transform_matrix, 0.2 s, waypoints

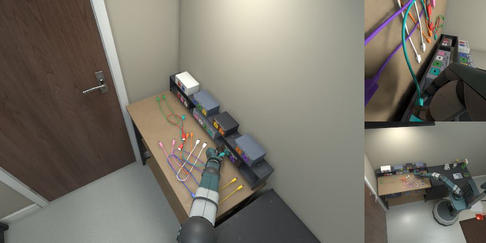R 591 -611 61, 1 -82 -58, 100 -1 3, 4, tips 16 32 123, 16 58 125, 7 45 62. Base. Camera 216 -143 977, 56 -33 -76, -49 -87 3
matrix: 0.027 1.000 0.008 0.591 0.578 -0.009 -0.816 -0.611 -0.816 0.026 -0.578 0.061; gripper: 0.004; thumb: 0.016 0.032 0.123; index: 0.016 0.058 0.125; middle: 0.007 0.045 0.062
base: 0.000 0.000 0.000

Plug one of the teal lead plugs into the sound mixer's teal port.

matrix: 0.045 0.999 0.008 0.591 0.579 -0.020 -0.815 -0.616 -0.814 0.041 -0.580 0.062; gripper: 0.000; thumb: 0.016 0.055 0.114; index: 0.021 0.034 0.114; middle: 0.007 0.044 0.063
